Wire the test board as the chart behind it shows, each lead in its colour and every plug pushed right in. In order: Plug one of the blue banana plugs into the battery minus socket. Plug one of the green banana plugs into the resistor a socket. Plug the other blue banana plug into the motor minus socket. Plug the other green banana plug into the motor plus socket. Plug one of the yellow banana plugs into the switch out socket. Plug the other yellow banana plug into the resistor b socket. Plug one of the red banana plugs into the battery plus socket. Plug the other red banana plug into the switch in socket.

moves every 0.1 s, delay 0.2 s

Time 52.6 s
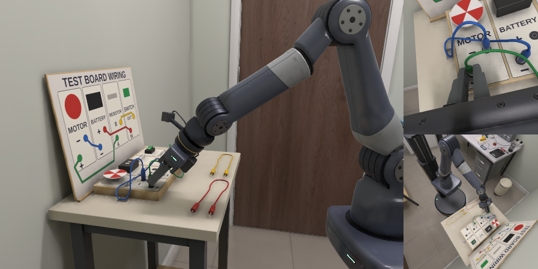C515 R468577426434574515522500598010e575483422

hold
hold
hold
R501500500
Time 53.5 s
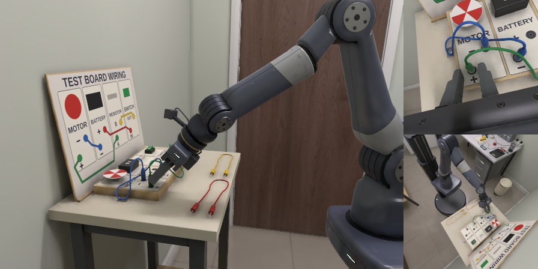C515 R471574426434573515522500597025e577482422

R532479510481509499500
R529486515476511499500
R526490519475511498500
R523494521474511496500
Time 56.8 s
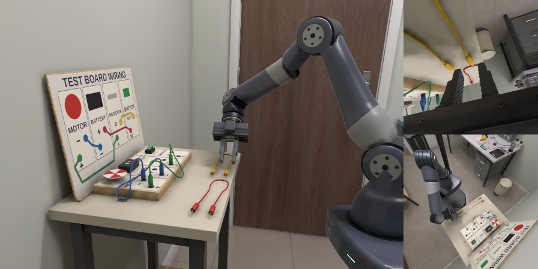C515 R520580465484570430597500477025e580488460

R499509493
R500504497
hold
hold
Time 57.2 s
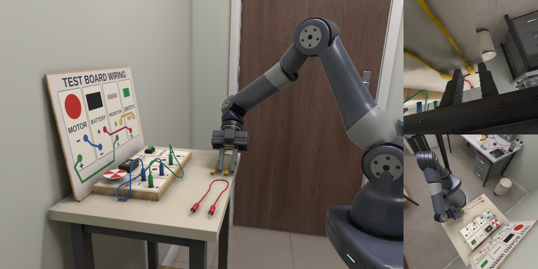C515 R519585461484570430597500477025e578489460

R501500500500500500475
hold
hold
hold
hold
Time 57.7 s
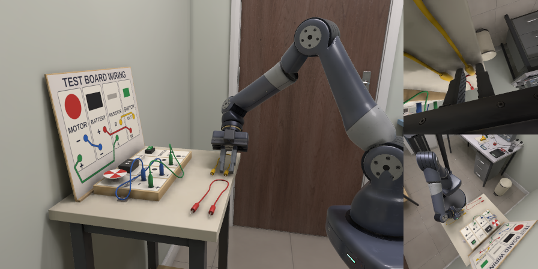C515 R519586461484570430597500477014e577489460

hold
R500498500
R498491501
R496483502501500502500
R495476504503497508500
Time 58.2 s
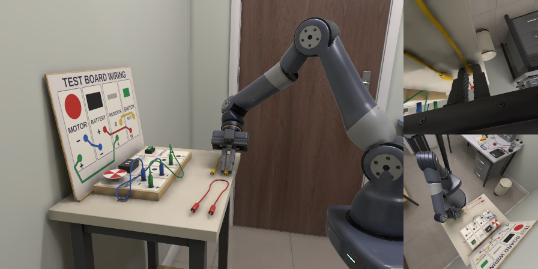C515 R519585461484570430597500477010e577489460

R494472505506493514500
R494472505509491519500
R493474505512490522500
R491477507513490522500
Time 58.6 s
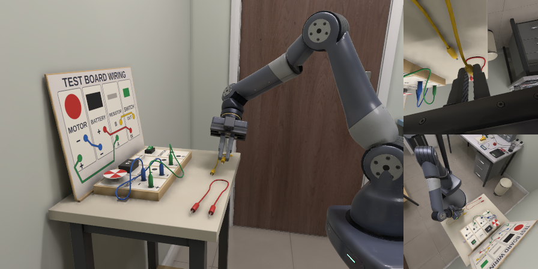C515 R516574463478572434598516484010e582486457

R489479509514490521500
R487482511516490521500
R486485512517491520500
R484488513519491519500
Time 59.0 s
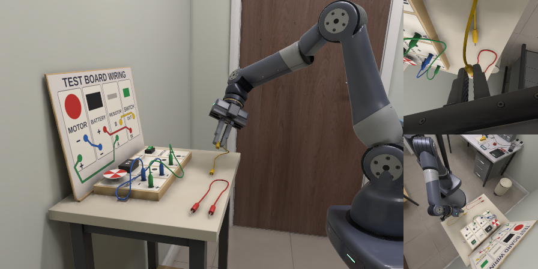C515 R512564466464575445588547506010e589480450

R483491514520491518500
R483494515521491517500
R482496516522491515500
R482498516523491513500
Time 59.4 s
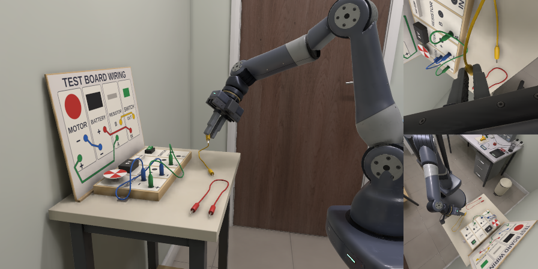C515 R505560473449577461570563534010e593478446

R481499516524492512500
R481501517524491510500
R481502517525490508500
R480503518525490507500
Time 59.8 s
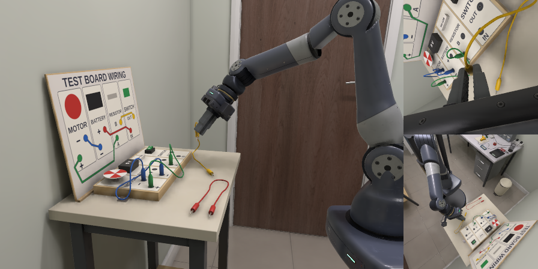C515 R497559480439577481551557564010e593477444

R480503517526490506500
R479505517526490504500
R479508516526490502500
R478511515523491501500
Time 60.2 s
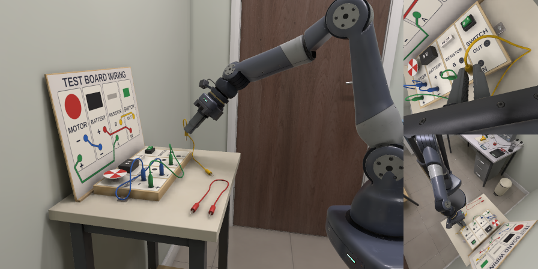C515 R488560488433575500535531588010e590478444

R478513513518492500500
R483513510510495500500
R488511506504499500500
R494507503
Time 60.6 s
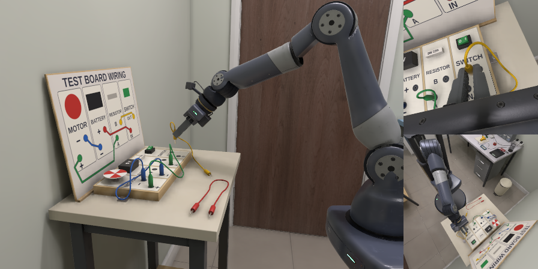C515 R478566494432572514523502597010e583482447

hold
R501499500500500501500
hold
hold
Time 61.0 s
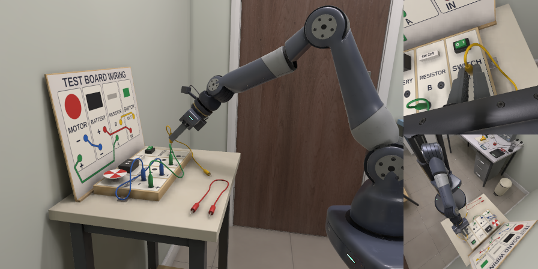C515 R476568495432572516523500597010e579484448

hold
hold
hold
hold
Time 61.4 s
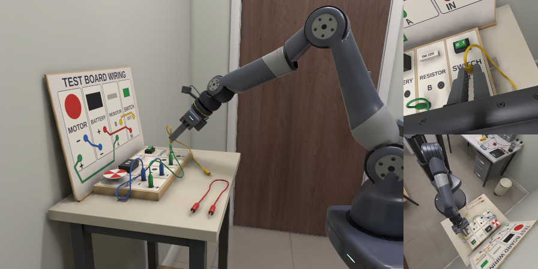C515 R476568495432572516523500597010e579484448

hold
R500502502
R500506503
R500508503
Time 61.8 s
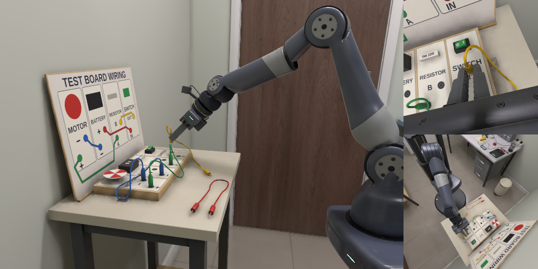C515 R476568495432572516523500597010e579484448

R501508502
R501508501
R501508500
R501509499
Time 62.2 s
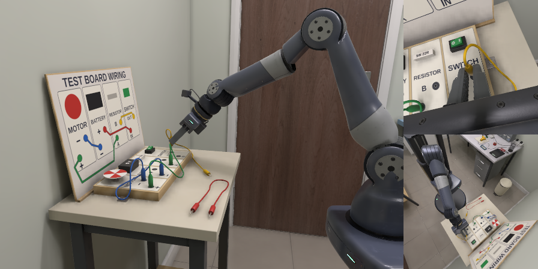C515 R476572496432572516523500597010e578485450

R501510499
R500513500
R500513500
R500514500
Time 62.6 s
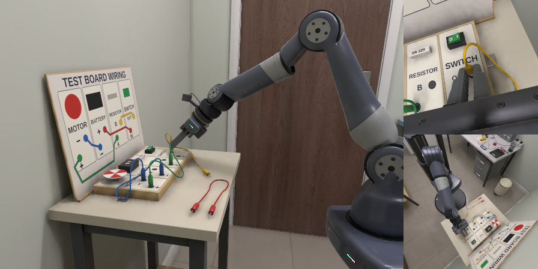C515 R476575496431571516523500597010e576486450

R500518500
hold
hold
R501509500
